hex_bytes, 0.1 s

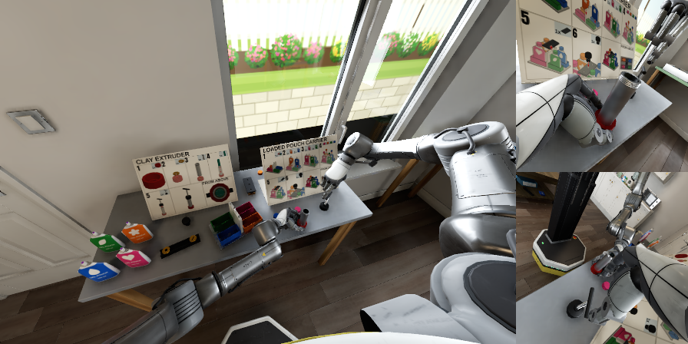R 327 604 502, -1 100 0, -78 0 -62, 48, tips 11 7 134, 16 95 135, 6 47 80, -11 43 71. L 201 727 420, 82 57 -2, -3 0 -100, 26, tips 13 -19 134, 17 -75 135, 7 -48 68, -11 -47 60. Camera 744, 0 69 72, 100 0 0

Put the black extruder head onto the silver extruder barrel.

8027D281D7FE7FA75A898800800800800800800800800800800800800800800800800800800E43800800800800800800800800800800800800
